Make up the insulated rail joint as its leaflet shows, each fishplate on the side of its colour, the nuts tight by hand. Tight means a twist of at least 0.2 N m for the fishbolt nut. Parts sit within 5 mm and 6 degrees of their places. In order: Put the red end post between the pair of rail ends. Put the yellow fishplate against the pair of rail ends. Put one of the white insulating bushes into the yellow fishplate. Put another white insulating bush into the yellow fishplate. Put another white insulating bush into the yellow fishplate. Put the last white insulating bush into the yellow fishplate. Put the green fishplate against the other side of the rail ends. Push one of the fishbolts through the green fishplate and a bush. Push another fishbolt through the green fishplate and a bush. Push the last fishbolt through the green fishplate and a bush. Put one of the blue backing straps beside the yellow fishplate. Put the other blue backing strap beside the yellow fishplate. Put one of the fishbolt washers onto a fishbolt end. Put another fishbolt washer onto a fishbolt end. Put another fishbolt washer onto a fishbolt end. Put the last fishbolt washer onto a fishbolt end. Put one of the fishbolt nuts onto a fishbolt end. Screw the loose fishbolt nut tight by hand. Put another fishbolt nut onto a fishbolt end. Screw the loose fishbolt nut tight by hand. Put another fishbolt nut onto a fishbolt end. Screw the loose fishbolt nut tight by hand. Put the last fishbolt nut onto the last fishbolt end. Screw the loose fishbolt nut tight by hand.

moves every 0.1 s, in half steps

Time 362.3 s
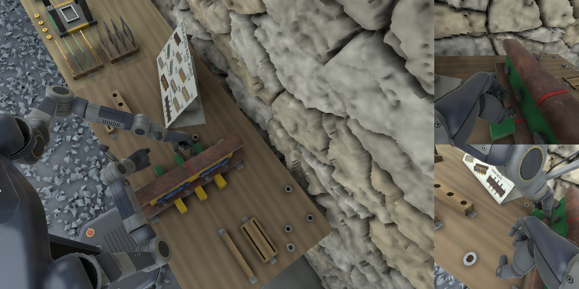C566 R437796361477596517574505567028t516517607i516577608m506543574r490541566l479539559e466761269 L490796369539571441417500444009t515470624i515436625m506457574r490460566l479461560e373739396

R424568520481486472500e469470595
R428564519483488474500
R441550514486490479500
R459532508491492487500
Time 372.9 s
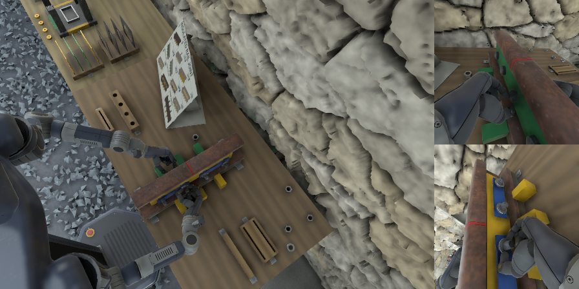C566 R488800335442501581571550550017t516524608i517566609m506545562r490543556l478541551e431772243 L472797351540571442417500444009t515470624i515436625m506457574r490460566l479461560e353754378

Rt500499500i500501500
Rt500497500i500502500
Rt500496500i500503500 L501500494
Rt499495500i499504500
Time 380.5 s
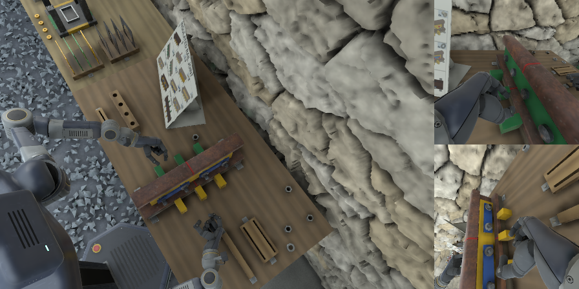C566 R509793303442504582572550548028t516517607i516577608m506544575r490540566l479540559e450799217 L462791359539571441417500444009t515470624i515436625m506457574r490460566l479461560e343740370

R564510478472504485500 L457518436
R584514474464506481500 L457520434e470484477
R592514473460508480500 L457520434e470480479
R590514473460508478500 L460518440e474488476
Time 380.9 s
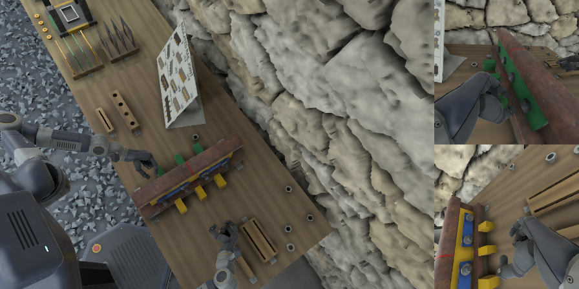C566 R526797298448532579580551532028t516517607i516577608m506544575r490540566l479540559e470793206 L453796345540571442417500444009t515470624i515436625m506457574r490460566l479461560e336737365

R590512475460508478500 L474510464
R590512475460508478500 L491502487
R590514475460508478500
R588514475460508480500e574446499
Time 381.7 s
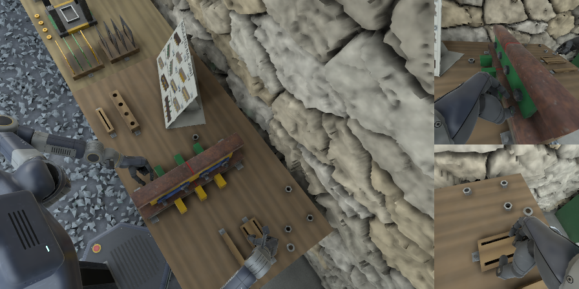C566 R565805287472583548594533498028t516517607i516577608m506544575r490540566l479540559e503771207 L450797340540571442417500444009t515470624i515436625m506457574r490460566l479461560e334736363

R588518477460508478500
R588520479460508478500e543450548
R586520479460506478500e538450557
R582518480462506478500e529456567
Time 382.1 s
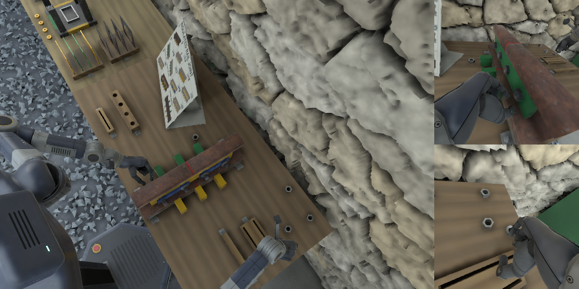C566 R588810280490598517598513485028t516517607i516577608m506544575r490540566l479540559e513760217 L450797340540571442417500444009t515470624i515436625m506457574r490460566l479461560e334736362

R567516483468506481500e518466564
R547512487477504486500
R523506492
R506502495
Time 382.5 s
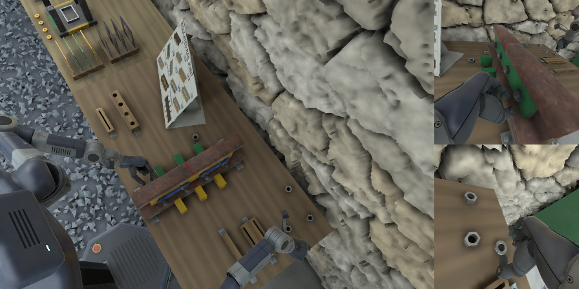C566 R600812277500600500598500481028t516517607i516577608m506544575r490540566l479540559e516754228 L450797340540571441417500444009t515470624i515436625m506457574r490460566l479461560e334736362

L498498498
hold
hold
hold
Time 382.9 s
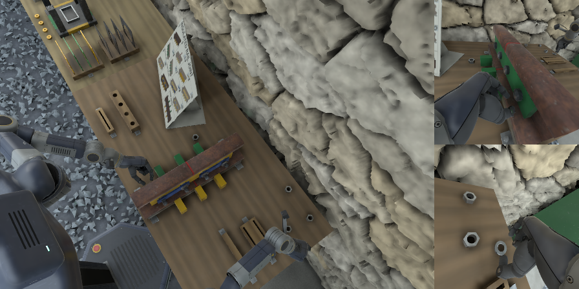C566 R600813277500600500598500481028t516517607i516577608m506544575r490540566l479540559e516754228 L450797340540571441417500444009t515470624i515436625m506457574r490460566l479461560e334736362

R498524496
R498544496
R498540496
R500526498
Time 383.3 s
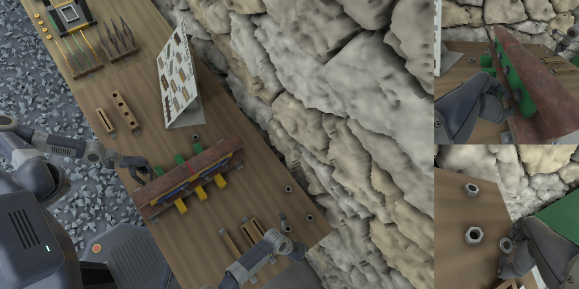C566 R600820276500600500598500481028t516517607i516576607m506544575r490540566l479540559e514756230 L450797340540571441417500444009t515470624i515436625m506457574r490460566l479461560e334736362

hold
R496506498498500500500
hold
Rt501499500
Rt501504500i500496501
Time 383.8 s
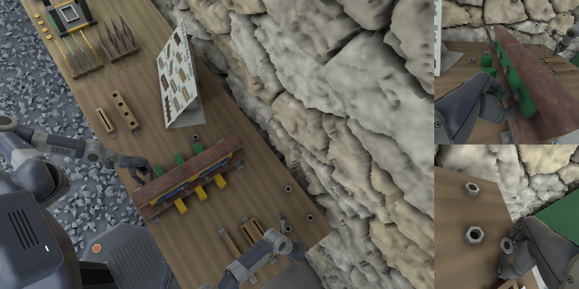C566 R600820277500600499598499481027t515517606i516576607m506544575r490540566l479540559e514756231 L449797340540571441417500444009t515470624i515436625m506457574r490460566l479461560e334736363

Rt501505500
Ri500495500
Ri501495500
R496506498
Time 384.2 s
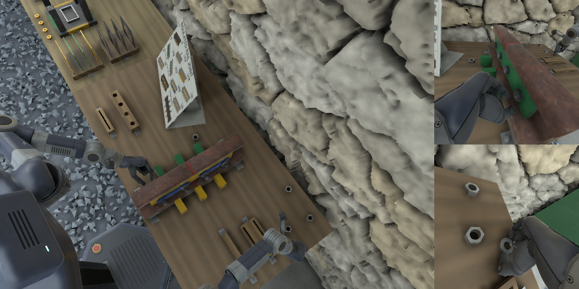C566 R600820277501600499598499481020t516522606i517572607m506544575r490540566l479540559e514756231 L450797340540571441417500444009t515470624i515436625m506457574r490460566l479461560e334736363

Rt501501500i501496501
Rt500497501i500496501
Ri500496501
Ri500496501
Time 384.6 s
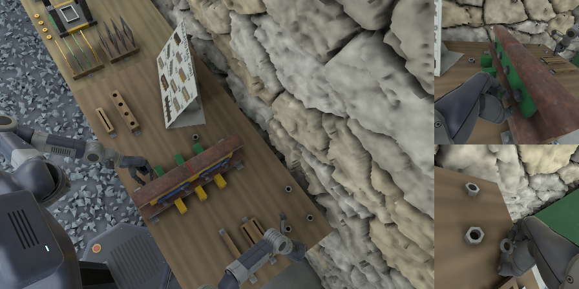C566 R600820277501600499598499481019t516521606i517568607m506544575r490540566l479540559e514756231 L449797340540571441417500444009t515470624i515436625m506457574r490460566l479461560e334736363

Ri500496500
Rt501505499i501496499m500500499r500500499
Rt501512497i501492496m500500497r500500497l500500498
Rt502517495i503488494
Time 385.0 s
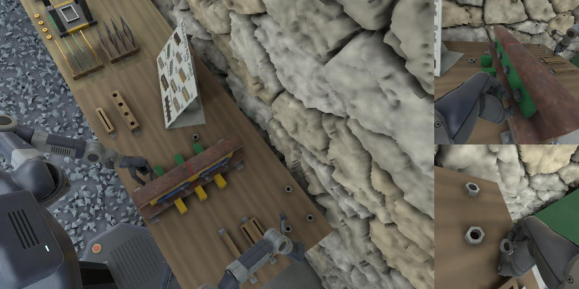C566 R600821277500600499598500481017t516523606i518566607m506544573r490540565l479540559e514756231 L449797340540571441417500444009t515470624i515436625m506457574r490460566l479461560e334736363

Ri502487494m500500497r500500497l501500497
Rt501515495i502485493m500500497r500500497
Ri502484493m500500497r500500497l501500498
Rm500500497r500500497l500500498
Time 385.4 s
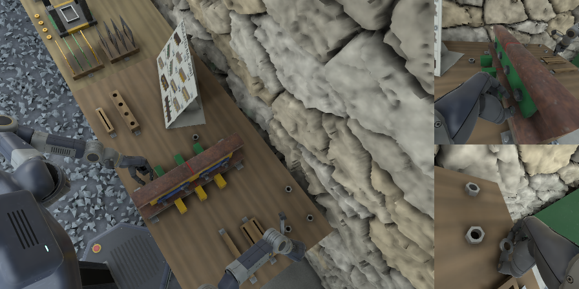C566 R600820277500600499598499481015t517524606i517566607m506544569r490540561l479540555e514756231 L449797340540571441417500444009t515470624i515436625m506457574r490460566l479461560e334736363

hold
Rm500500497r500501497l500500498e504492500
Re508484497
Ri503484493m500500497r500501498l500501498e508482497
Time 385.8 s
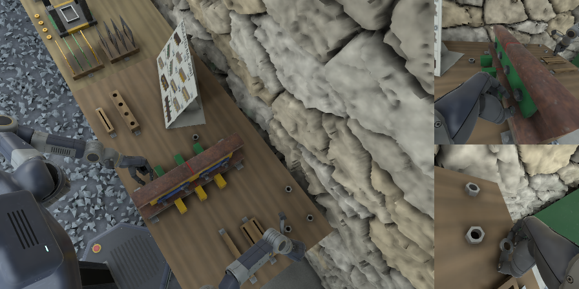C566 R600820277501600499598499481015t517525606i517566607m506544566r490541558l479540553e515755230 L449797340540571441417500444009t515470624i515436625m506457574r490460566l479461560e334736363

Re506482499
Rm500501498r499501498
hold
Rm500501499r499501499l500501499
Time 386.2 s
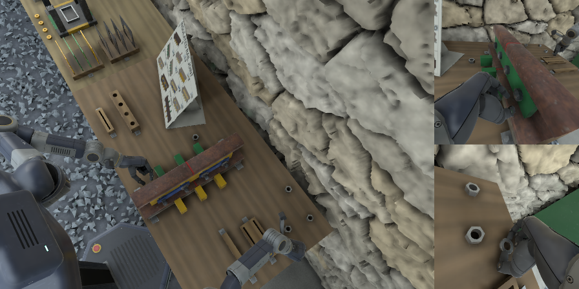C566 R600820277501600499598499481016t517525607i517566607m506545563r490542556l478541551e516752230 L449797340540571441417500444009t515470624i515436625m506457574r490460566l479461560e334736363

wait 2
R498504496
R498500496
R500494496
R498488496
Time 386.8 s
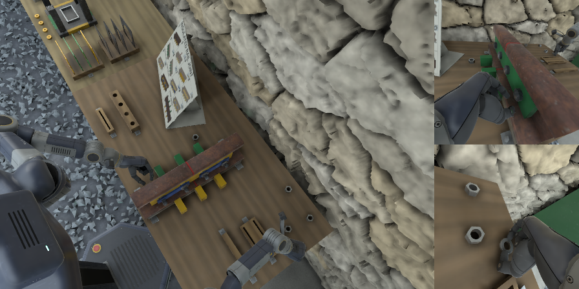C566 R600820277500600499598500481015t517525606i517567608m506545563r490542556l478542551e516752229 L450797340540571441417500444009t515470624i515436625m506457574r490460566l479461560e334736363

R496472498i503483491r500501500
R490460501504500502500
R461458508515498507500
R425466515523496512500e495508426
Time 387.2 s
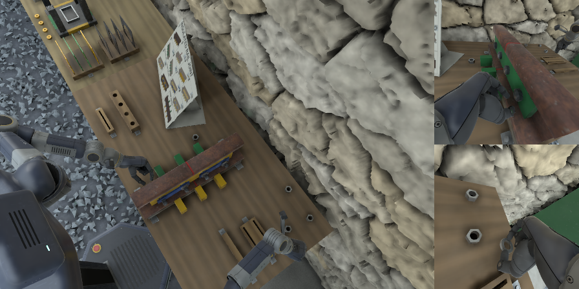C566 R596813278498600504598503481014t517526605i517567609m506545563r490543556l478542551e517751223 L450797340539571441417500444009t515470624i515436625m506457574r490460566l479461560e334736362

R407472517528496515500t500511497
R401478520532496517500
R402480524532496517500
R402480524532496517500i504482489e469534449
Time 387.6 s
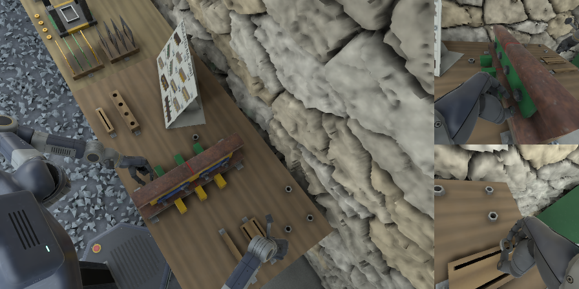C566 R575808283487596526598517486014t517526606i517567609m506545563r490543556l478542551e512757207 L450797340540571441417500444009t515470624i515436625m506457574r490460566l479461560e334736362

R400480524532494517500e465536453
R400482524532494519500e460540460
R400482524532494519500e457544468
R402482524532494517500e453546471
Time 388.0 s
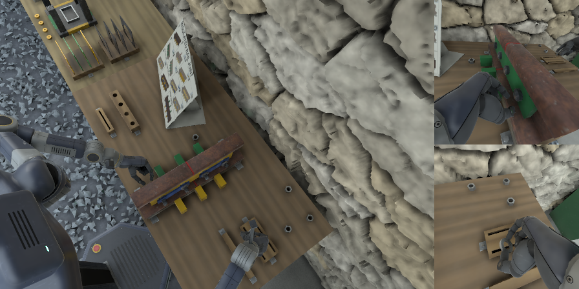C566 R556803289476586545595529494014t517526606i519567609m506545563r490543556l478542551e503766198 L450797340539571441417500444009t515470624i515436625m506457574r490460566l479461560e334736363

R402482524534496517500e447548475
R400482526534496517500
R402482526532494517500
R402484524530494517500
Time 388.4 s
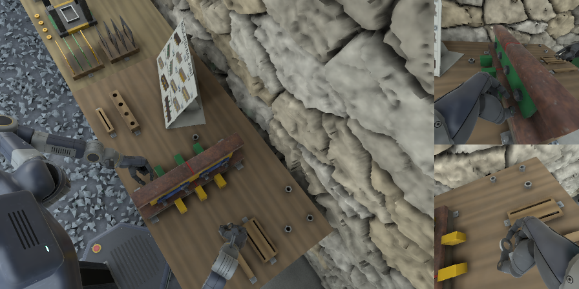C566 R531798296464567565591542508014t517526606i519567609m506545563r490543556l478542551e490777194 L450797340539571441417500444009t515470624i515436625m506457574r490460566l479461560e334736363

R402484524532494517500e429546495
R402484524532494517500e423546498
R402482524532494517500e414546506
R402484526532494515500e406542509
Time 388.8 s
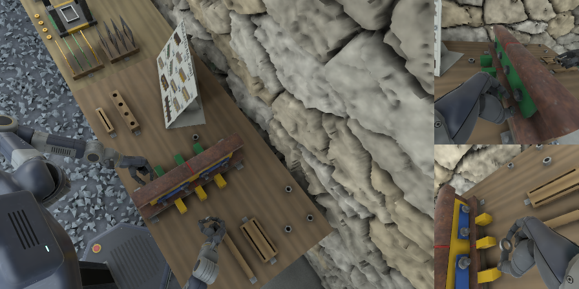C566 R510794302454544577584549523014t517526606i519567609m506545563r490543556l478542551e472788194 L450797340539571441417500444009t515470624i515436625m506457574r490460566l479461560e334736363

R402484526532494515500e408530505
R402482526532494515500e438506482
R402484528532496517500e485478449
R402494526530496517500e520460436
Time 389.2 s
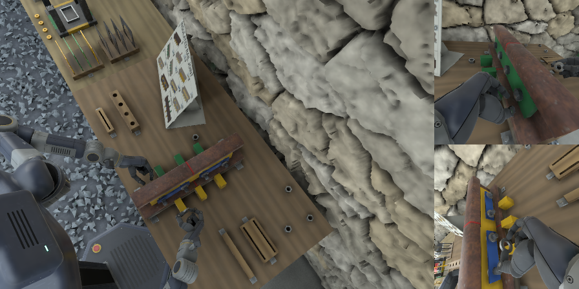C566 R488789310448518583578550538014t517526606i519567609m506545563r490543556l478542551e459790189 L449797340540571441417500444009t515470624i515436625m506457574r490460566l479461560e334736363

R410518523526494516500e541456448
R424542520521496512500e557462468
R453554513513498507500e559470486
R480550506t500511497i502482488e546482499
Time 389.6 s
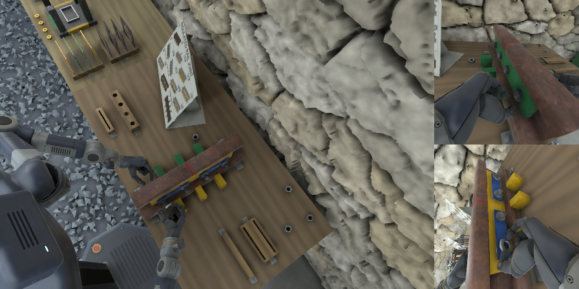C566 R472796314445500583572550548014t517526606i519567609m506545563r490543556l478542551e469782182 L449797340540571441417500444009t515470624i515436625m506457574r490460566l479461560e334736363

R496530500
R500510498
hold
hold
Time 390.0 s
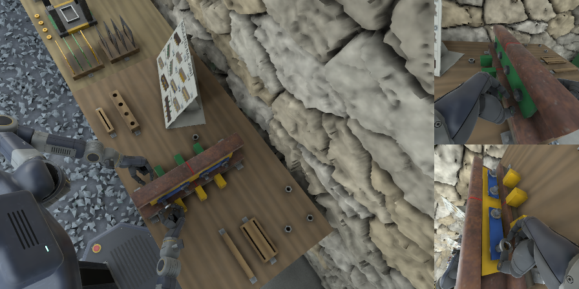C566 R471800315444500583572550548015t517526606i517567609m506545563r490543556l478542551e473780182 L449797340540571441417500444009t515470624i515436625m506457574r490460566l479461560e334736363

hold
Re514492501
Re528486501
Re532484501
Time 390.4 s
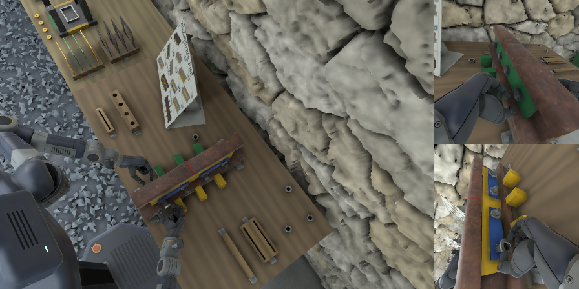C566 R471800315444501583572550548015t517525607i517567609m506545563r490543556l478542551e476779182 L449797340540571441417500444009t515470624i515436625m506457574r490460566l479461560e334736363

Re526486501
Re520488502
Re516492502
Re514492503
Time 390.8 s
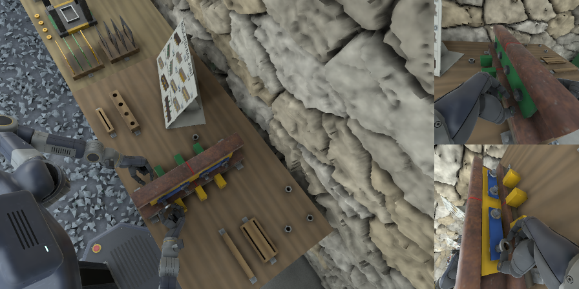C566 R472800315444501583572550548015t517525607i517567608m506545563r490543556l478542551e480777183 L449797340540571441417500444009t515470624i515436625m506457574r490460566l479461560e334736363

Re514492503
hold
Re510494501
hold
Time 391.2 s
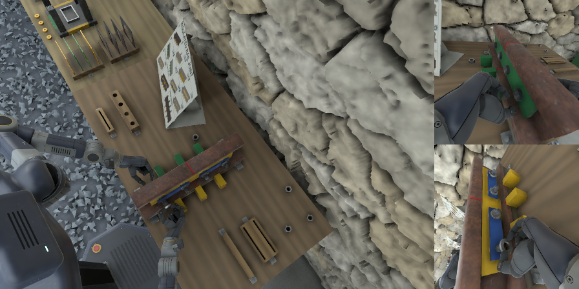C566 R471800315444501583572550548015t517525607i517567608m506545563r490543556l478542551e483775183 L450797340540571441417500444009t515470624i515436625m506457574r490460566l479461560e334736363

R498500498498502500500e506498501 L500500496
R496498500494510497500e486512499 L503500490
R496496500489516493500 L507500485e502512502
R496494502489518493500 L506500483
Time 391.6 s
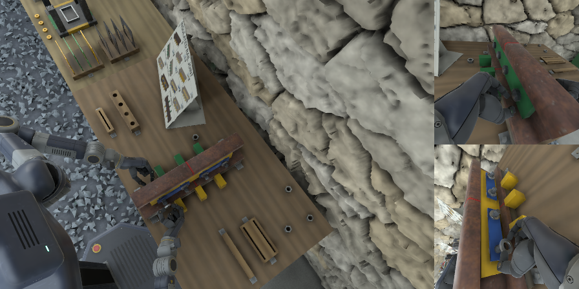C566 R471800315450506586576550541015t517525607i517567608m506545563r490543556l478542551e480777183 L450797339540571441417500444009t515470624i515436625m506457574r490460566l479461560e334738363

R494494503489516493500 L506500483
R494496505493510495500
R494500505
R496502504
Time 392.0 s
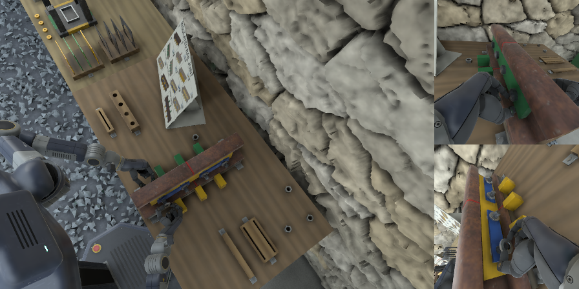C566 R471799317457513590581549532015t517525607i517567608m506545563r490543556l478542551e473782185 L451797337540571442417500444009t515470624i515436625m506457574r490460566l479461560e334742361

R494500505
R493498507
R491498511
R489498513
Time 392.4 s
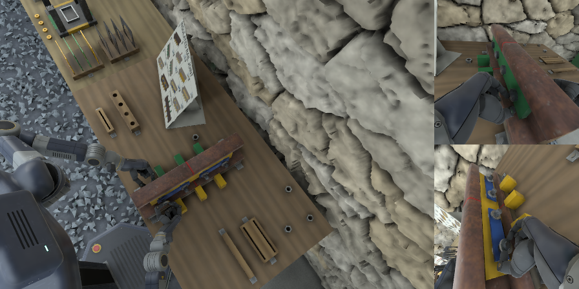C566 R469799319457513589581549532015t517525607i517566608m506545563r490543556l478542551e473784187 L451797337540571442417500444009t515470624i515436625m506457574r490460566l479461560e334742361

R489498511
R493498509t499513496i504482488 Li500499501
R494500505
hold
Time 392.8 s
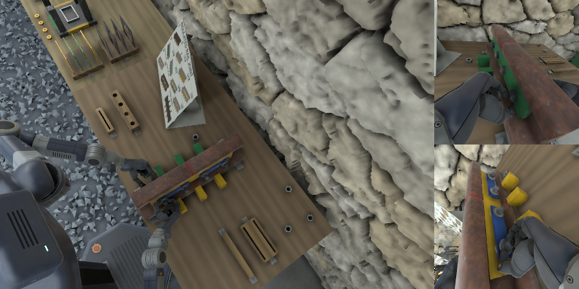C566 R468799321457512589581549532016t517525607i518566608m506545563r490543556l478542551e472786189 L451797337540571442417500444009t515470624i515436626m506457574r490460566l479461560e334742361

L501500494
hold
hold
Rt499509497i501487493 Li500498500
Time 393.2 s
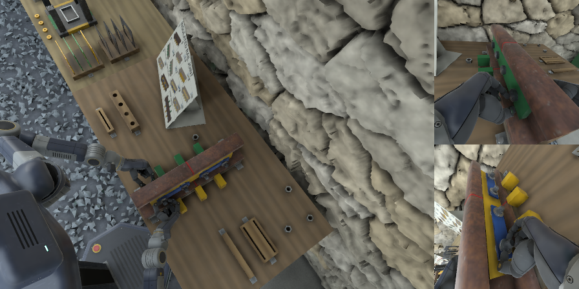C566 R468799321457512589581549532016t516525607i519566608m506545563r490543556l478542551e472786189 L451797337540571442417500444009t515470624i515437626m506457574r490460566l479461560e334742361

Rt500503499i500496498
Rt500499500i500501500
Rt500497500i501502500
Rt499496501i500503500 Li500498500
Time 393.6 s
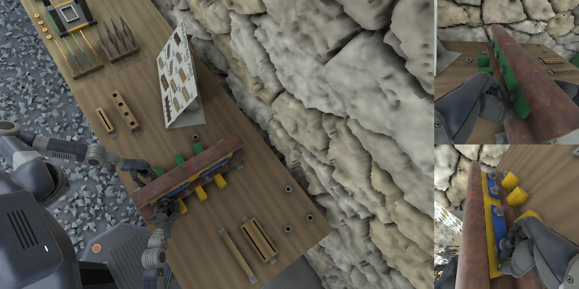C566 R468799321457512589581549532016t517524607i518567608m506545563r490543556l478542551e472786189 L451797337540571442417500444009t515470624i515436625m506457574r490460566l479461560e334742361

Rt499495500i500505500m500500501
R500498498t498491501i499508500m500499505r500500503l500499501
Rt499491500m500498507r500499504l501498505 Li500498501
Rt499492500i499504500m500499508r501496505l500499504
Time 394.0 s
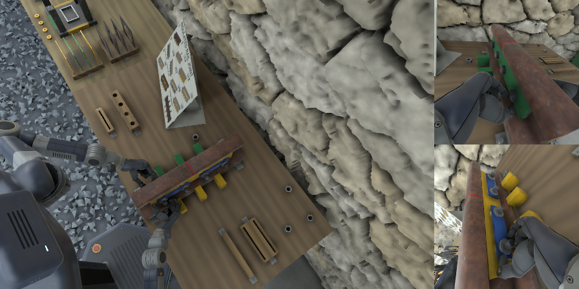C566 R468799321457513589581549532028t515516607i517575608m506544568r490543559l478540553e472785189 L451797337540571442417500444009t515470624i515436625m506457574r490460566l479461560e334742361

Rm500500506r500498505l500499503
R500498498t501497499m500500503r500500504l501498503 Li500497501
R503498492i499500500m500500503r500501503l501499503
R510498483t501500499m500500503r500500502
